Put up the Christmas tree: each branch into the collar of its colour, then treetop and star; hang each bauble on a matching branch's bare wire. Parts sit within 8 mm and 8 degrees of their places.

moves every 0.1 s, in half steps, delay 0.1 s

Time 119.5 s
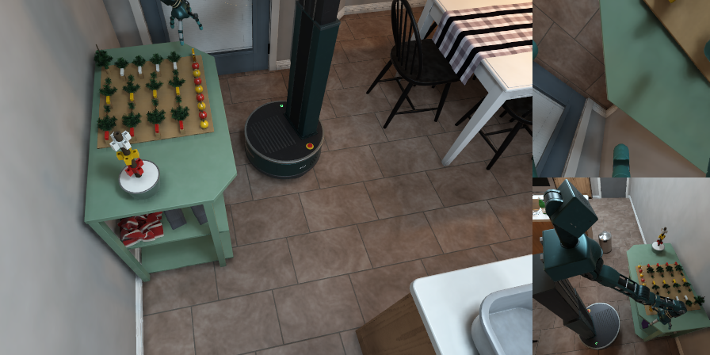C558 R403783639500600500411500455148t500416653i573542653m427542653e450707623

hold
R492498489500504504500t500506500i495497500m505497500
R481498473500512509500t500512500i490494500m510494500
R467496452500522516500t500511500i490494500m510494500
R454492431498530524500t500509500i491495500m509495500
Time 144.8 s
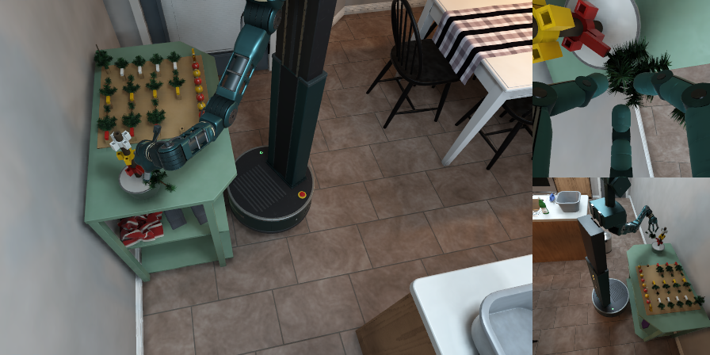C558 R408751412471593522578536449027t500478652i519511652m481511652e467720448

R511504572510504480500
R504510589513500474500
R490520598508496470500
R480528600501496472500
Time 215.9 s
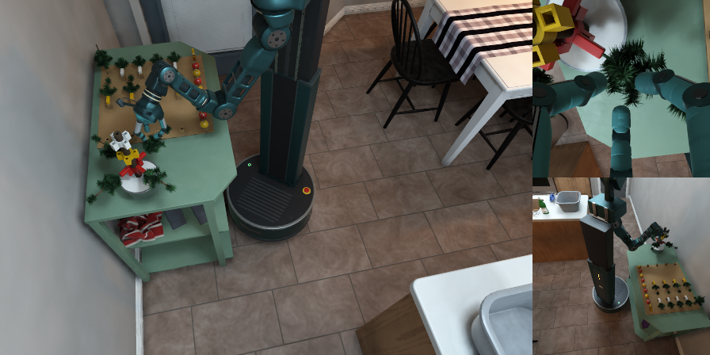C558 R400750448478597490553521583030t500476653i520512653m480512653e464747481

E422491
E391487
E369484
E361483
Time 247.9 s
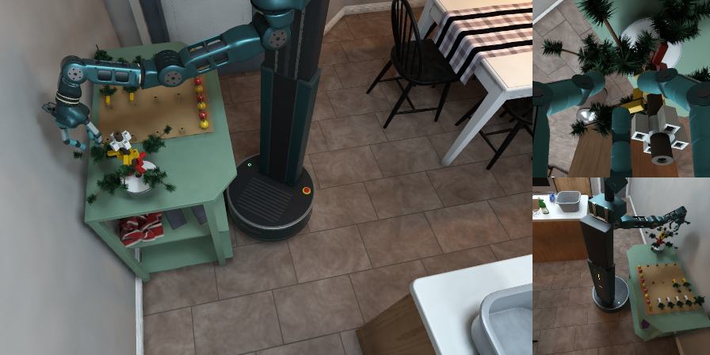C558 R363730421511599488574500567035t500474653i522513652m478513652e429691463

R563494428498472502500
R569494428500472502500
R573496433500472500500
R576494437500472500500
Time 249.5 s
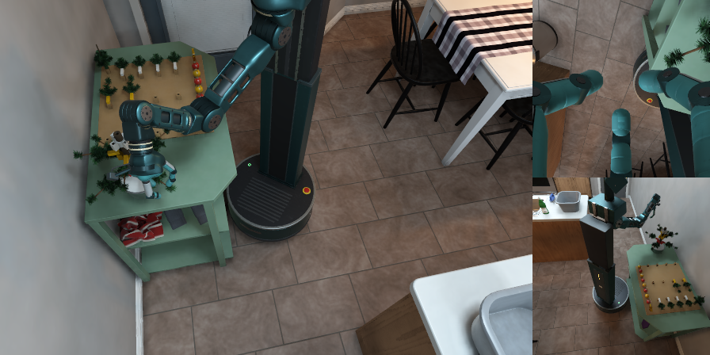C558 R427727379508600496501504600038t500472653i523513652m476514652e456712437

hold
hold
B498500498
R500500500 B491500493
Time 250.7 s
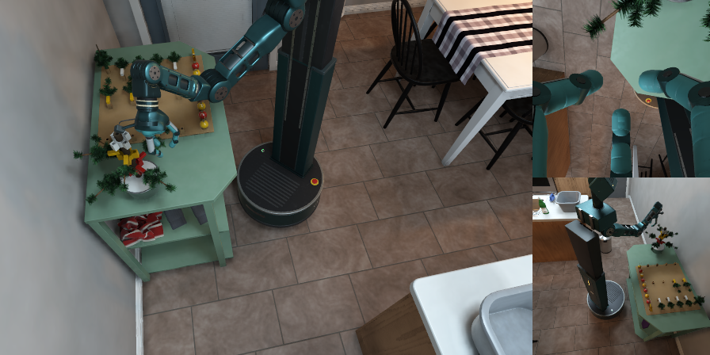C558 R422727421507600495517504599038t500472653i523513652m476514652e461712474

B432503449
B433503449
B435503451
B438503453
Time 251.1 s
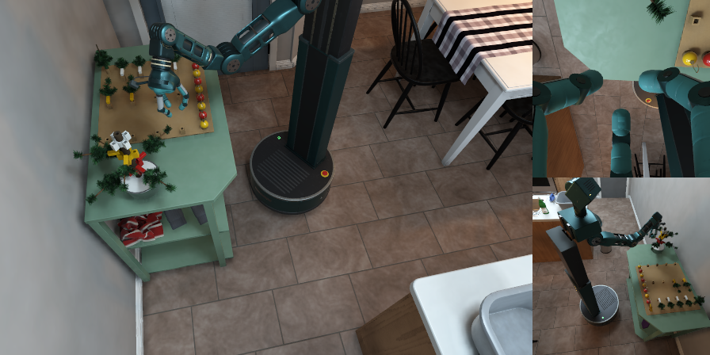C558 R425727463506600493532504595038t500472653i523513652m476514652e471712508

B444503457
B450502463
R499502496 B457502469
B465501475
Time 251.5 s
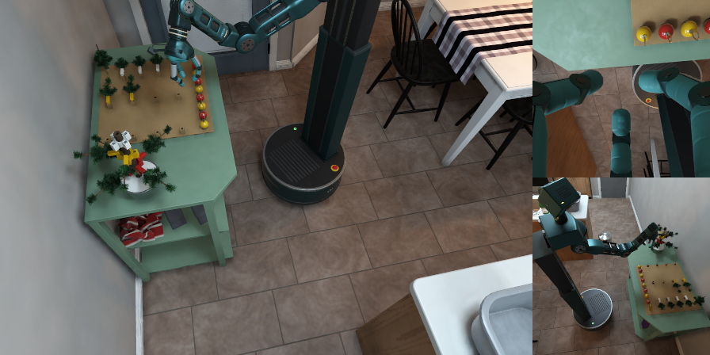C558 R433727497505600493544504590038t500472653i523513652m476514652e484712536

B475501482
R497504493 B485501489
B495501494
B504501493
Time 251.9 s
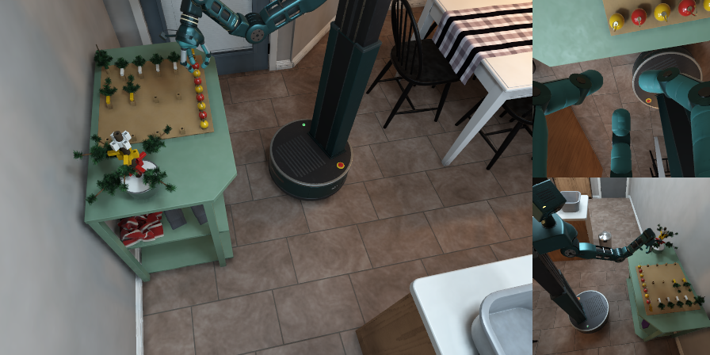C558 R438726512504600492550505587038t500472653i523513652m476514652e492712548

B513500483
R496502500 B521500468
B529499456
R495502503 B535499446
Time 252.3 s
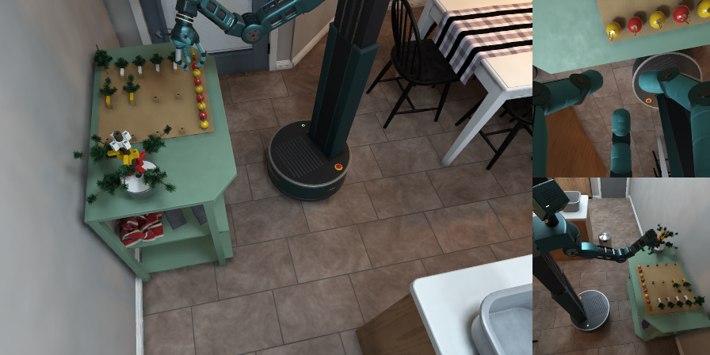C558 R431727515504600492553504585038t500472653i523513652m476514652e486712549

B541498438
R496502500 B547497431
B551497426
R497502502 B553496423
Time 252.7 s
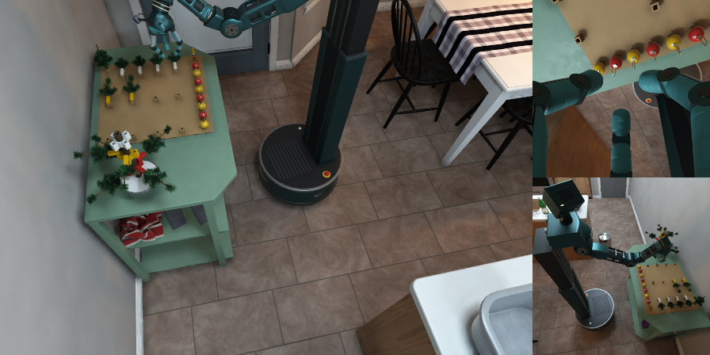C558 R406727534503600492567504574038t500472653i523513652m476514652e466712558

B555496420
B556495419
B556495421
B554495424
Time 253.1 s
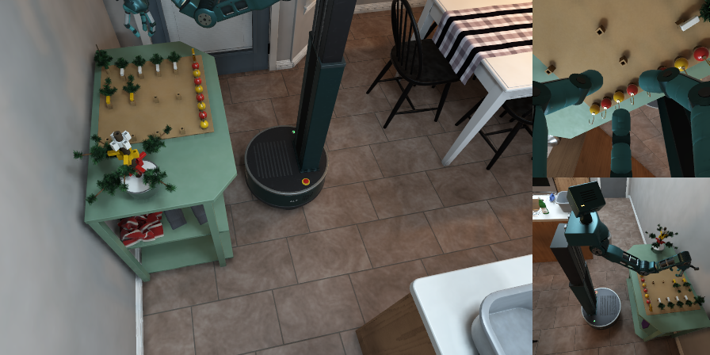C558 R378727565501600491582504557038t500472653i523513652m476514652e442712574

B551496431
B546496437
B540497445
B534497454
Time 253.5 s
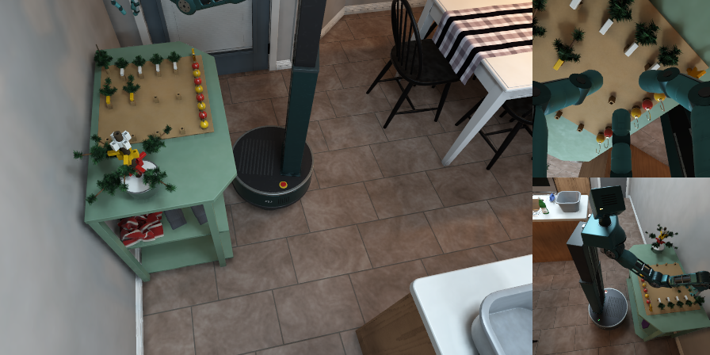C558 R358727600499600491593504537038t500472653i523513652m476514652e423712595

R504496497 B527498465
B520498475
B512499486
R504498495
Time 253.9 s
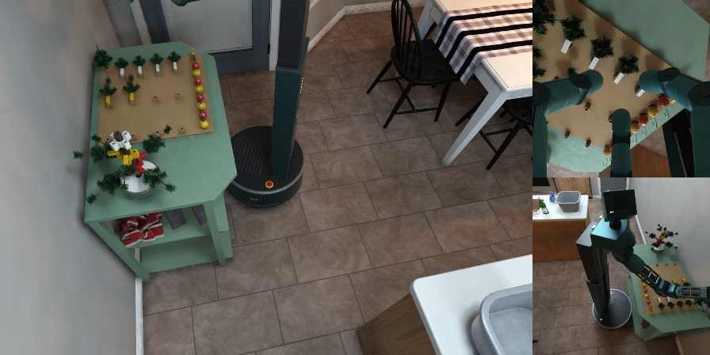C558 R351727621498600491597504526038t500472653i523513652m476514652e415712608

hold
hold
hold
hold
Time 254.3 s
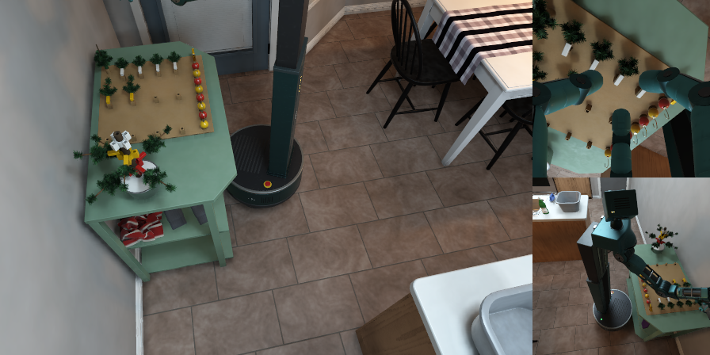C558 R351727621498600491597504525038t500472653i523513652m476514652e414712608

hold
hold
R501498498
hold
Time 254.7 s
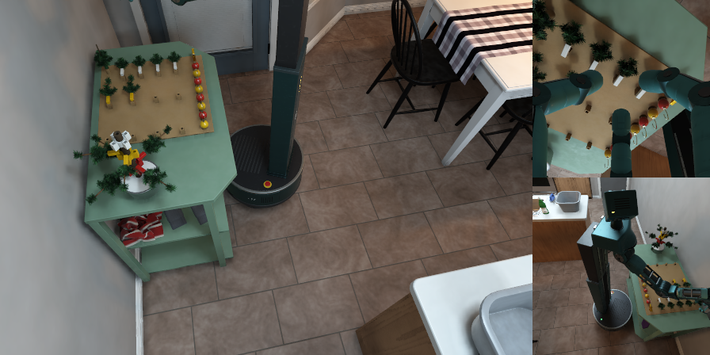C558 R351727622498600491597504525038t500472653i523513652m476514652e414712608

hold
R500502500 B500500500
R499508502e500508500
R500516500e500516500
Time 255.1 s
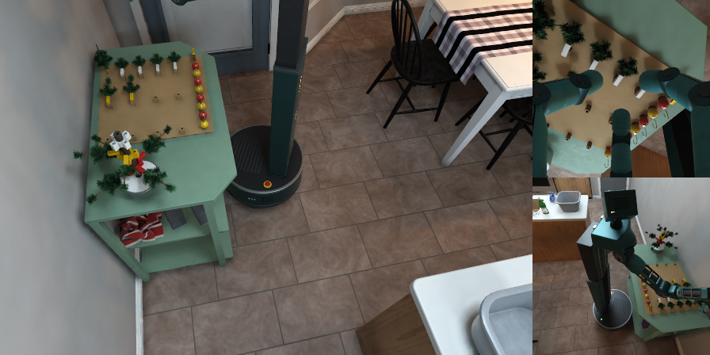C558 R351727622498600491597504525038t500472653i523513652m476514652e414712608

R500526500e500526500
R500536500e500536500
R500546500e500544500
R500552500e503548499
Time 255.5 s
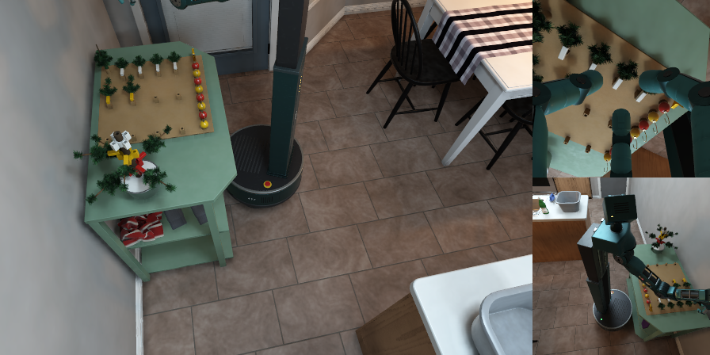C558 R351733622498600491597504525038t500472653i523513652m476514652e414718608

R500546500e503544499
R500540500e500540500
R500538500e500540500
R500540500e500540500
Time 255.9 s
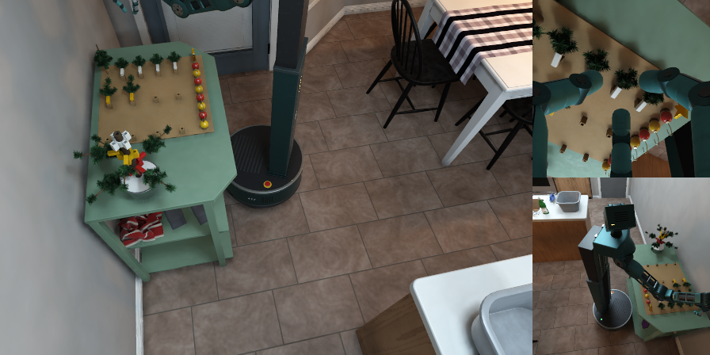C558 R351743622498600491597504525038t500472653i523513652m476514652e415728608

R500538500e500538500
R500536500e500538500
R500538500e500540500
R500542500e500542500
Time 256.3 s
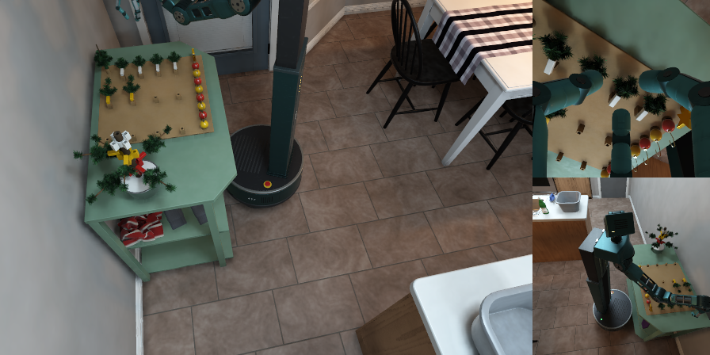C558 R351752622498600491597504525038t500472653i523513652m476514652e415737608

R500540500e500540500
R500540500e500540500
R500542500e500542500
R500542500e500542500
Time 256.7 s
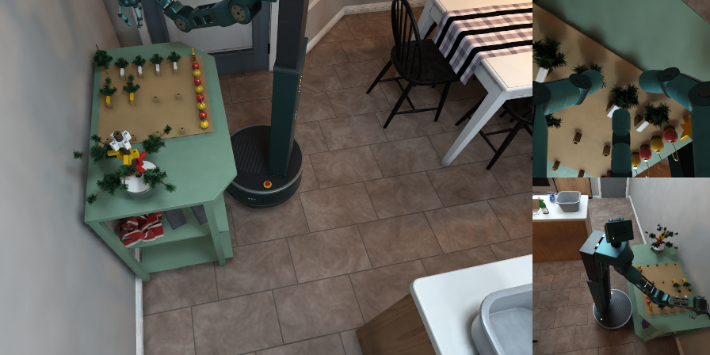C558 R351761622498600491597504525038t500472653i523513652m476514652e415746608

R500540500e500540500
R501536498e500538500
R501538498e500538500
R500538500e500538500
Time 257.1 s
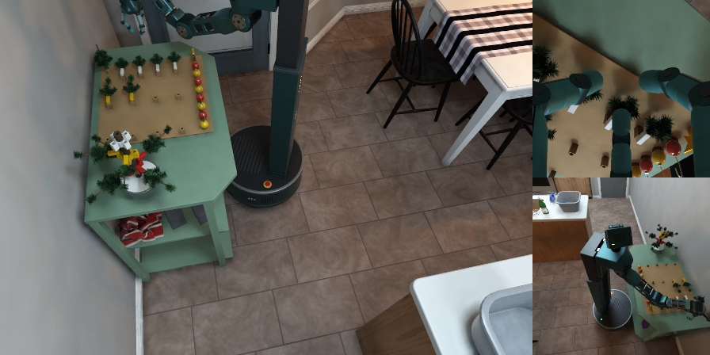C558 R351770622498600491597504525038t500472653i523513652m476514652e415754608

R500538500e500538500
R500536500e500538500
R500534500e497536501
R500526500e497530503
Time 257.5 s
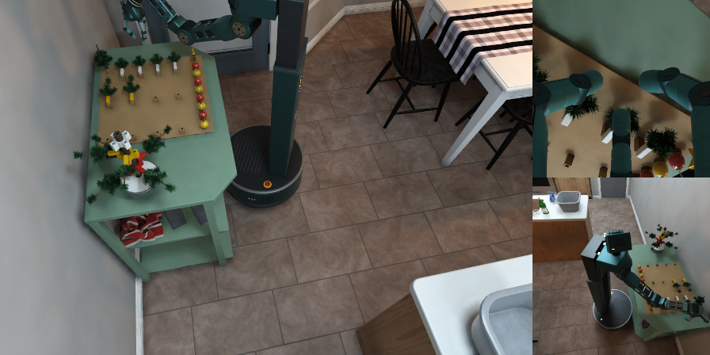C558 R351778622498600491597504525038t500472653i523513652m476514652e415763608

R500516500e497520501
hold
hold
hold
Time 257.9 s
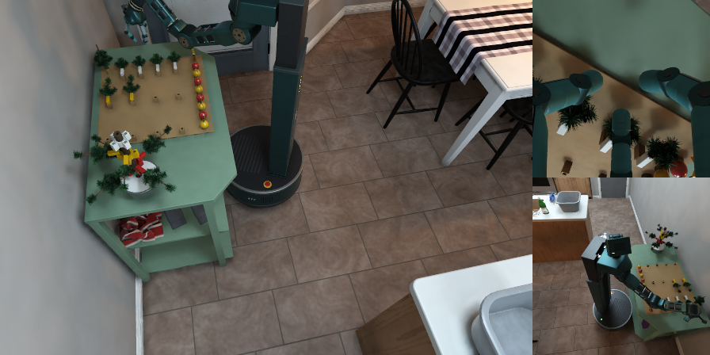C558 R351782622498600491597504525038t500472653i523513652m476514652e414767608

hold
hold
E508500
E530500
E561500
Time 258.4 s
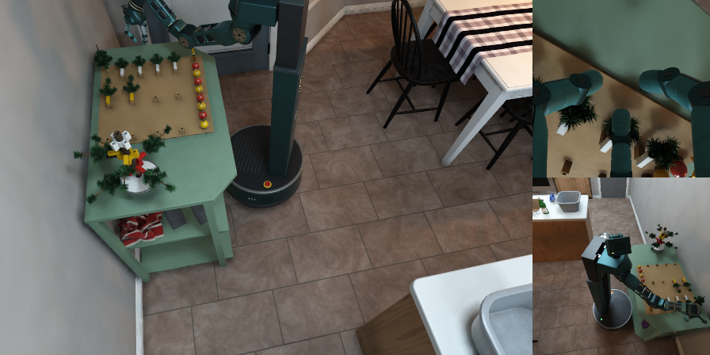C558 R351782622498600491597504525038t500472653i523513652m476514652e414767608

E594500
E622500
E641500
E648500
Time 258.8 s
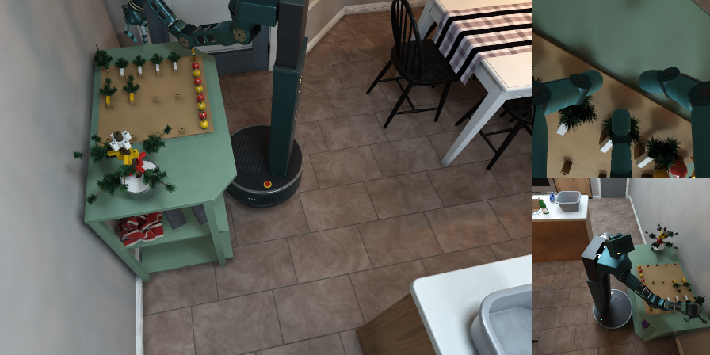C558 R351782622498600491597504525038t500472653i523513652m476514652e414767608

E643500
E627500
E601500
E566500
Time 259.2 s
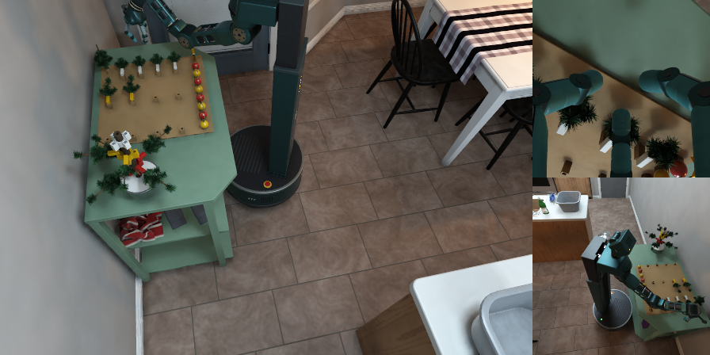C558 R351782622498600491597504525038t500472653i523513652m476514652e414767608

hold
hold
hold
hold
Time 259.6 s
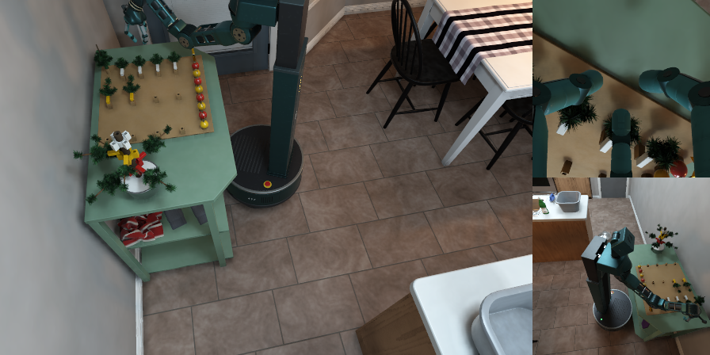C558 R351782622498600491597504525038t500472653i523513652m476514652e414767608

hold
hold
R498500496500498500500
R490498480500490500500
R479496458502480498500
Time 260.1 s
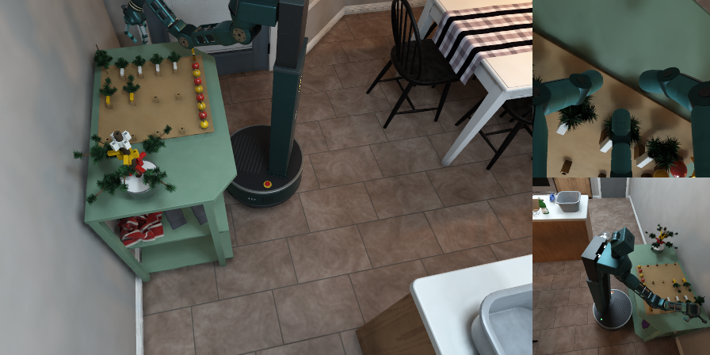C558 R350782621498600491596504526038t500472653i523513652m476514652e414767608

R467496435504470498500
R459494415504462500500
R454494405504458502500
R454492403504458504500
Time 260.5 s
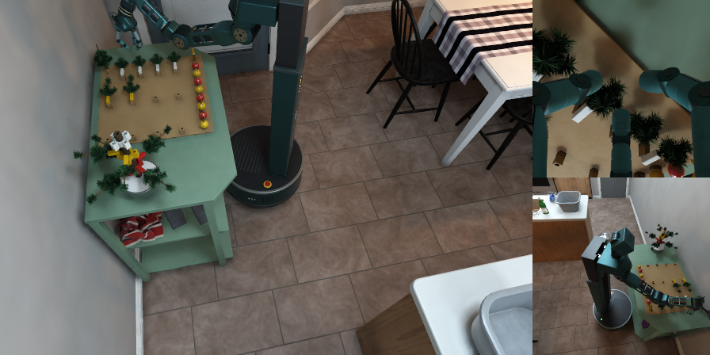C558 R343781606501600494587502549038t500472653i523513652m476514652e409763601

R456494401502458506500
R460496401502460508500
R464496401500464510500
R466494399500466508500
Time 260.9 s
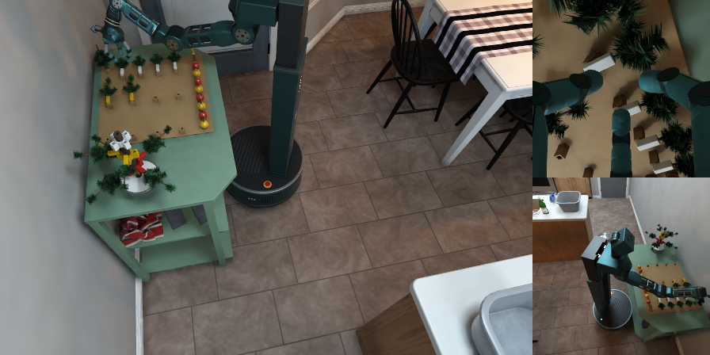C558 R333780584498600496568504574038t500472653i523513652m476514652e403757590

R472494396498470506500
R476494396496476506500
R482494400496478508500
R485492408496480508500
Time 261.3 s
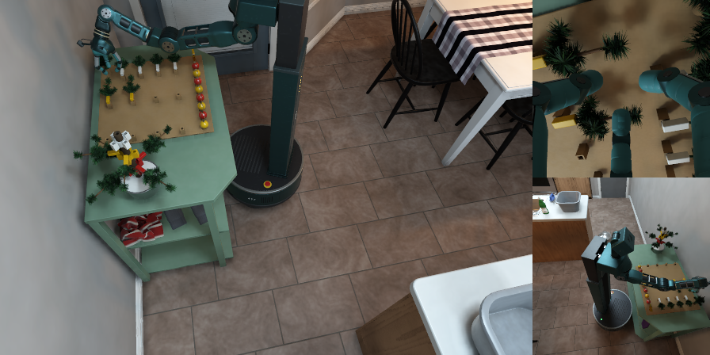C558 R327778561494600494550508586038t500472653i523513652m476514652e400750579

R489494430498484506500
R493496454498490504500
R498500478
hold
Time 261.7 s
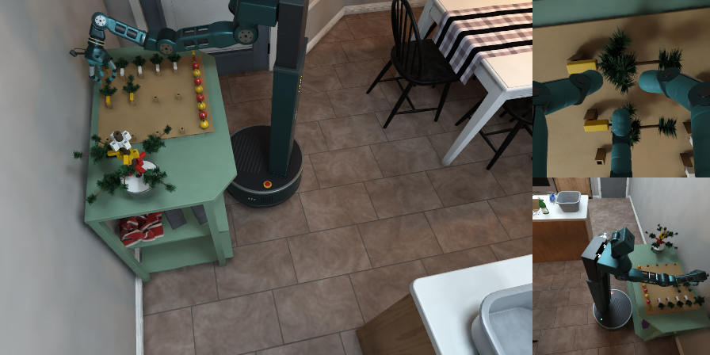C558 R325778547491599492540511591038t500472653i523513652m476514652e399747571

hold
hold
hold
R498518500
R496538498
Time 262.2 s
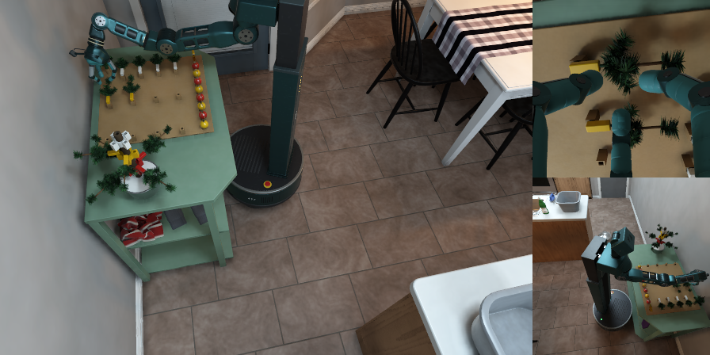C558 R325777547491599492541511591038t500472653i523513652m476514652e399747570

R496544498
R496538498
R498528498500500502500
R498520498
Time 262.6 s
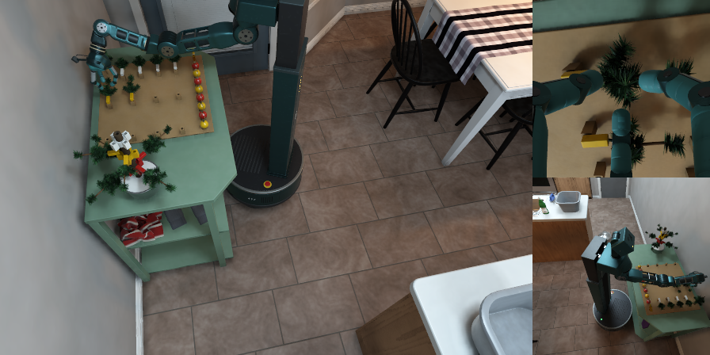C558 R324786547491599492541511591038t500472653i523513652m476514652e400750570

hold
R500502500
Rt500503500i498499500m502499500
Rt500506500i496498500m504497500
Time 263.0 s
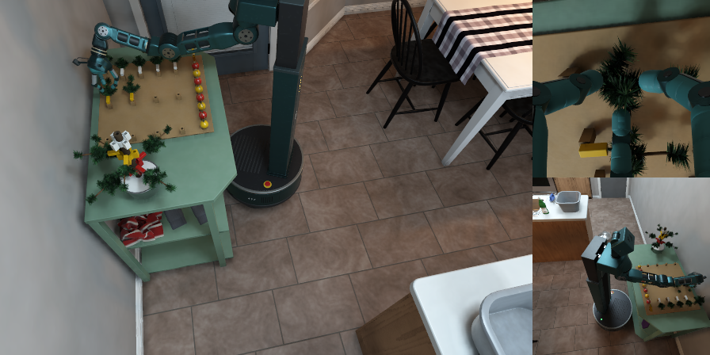C558 R324788547490599492541512591038t500472653i523513652m476514652e400752570

hold
Rt500506500i496498500m504497500
Rt500506500i496498500m504497500
Rt500506500i496498500m504497500
